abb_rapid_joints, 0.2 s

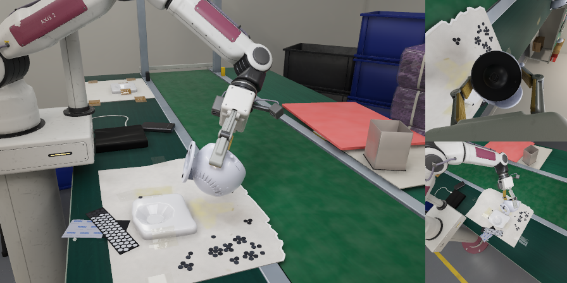R joints -67 55 74 134 -77 22, 412 442 128, 54 -50 -67, 69 -18 70, 114. Camera 1058 231 481, -88 28 -39, 30 95 1
MoveAbsJ [-67.5,55.2,74.1,134.4,-77.0,22.2], vmax, fine, tool0;
g_MoveTo 113.6;

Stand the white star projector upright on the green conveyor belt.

MoveAbsJ [-68.2,56.0,72.1,131.4,-72.9,33.8], vmax, fine, tool0;
g_MoveTo 98.2;
